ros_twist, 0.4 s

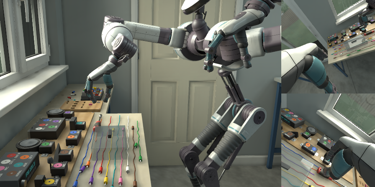R 703 147 167, 0 0 -100, 98 -21 -1, 27, tips 21 34 153, 30 82 155, 6 82 155. L 362 582 368, 0 0 -100, -100 0 0, 119, tips 22 14 152, 30 -130 154, 6 -130 154. Base. Camera 872 1302 487, -29 -93 -25, -96 30 0

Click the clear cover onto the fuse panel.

right_twist: {linear: {x: -0.030, y: 0.225, z: -0.076}, angular: {x: 0.00, y: 0.00, z: -0.01}}
right_gripper: {position: 0.027}
right_thumb: {thumb_x: 0.000, thumb_y: 0.000, thumb_z: 0.000}
right_index: {index_x: 0.000, index_y: 0.000, index_z: 0.000}
right_middle: {middle_x: 0.000, middle_y: 0.000, middle_z: 0.000}
left_twist: {linear: {x: 0.000, y: 0.000, z: 0.000}, angular: {x: 0.00, y: 0.00, z: 0.00}}
left_gripper: {position: 0.119}
left_thumb: {thumb_x: 0.000, thumb_y: 0.000, thumb_z: 0.000}
left_index: {index_x: 0.000, index_y: 0.000, index_z: 0.000}
left_middle: {middle_x: 0.000, middle_y: 0.000, middle_z: 0.000}
cmd_vel: {linear: {x: 0.000, y: 0.000}, angular: {z: 0.000}}
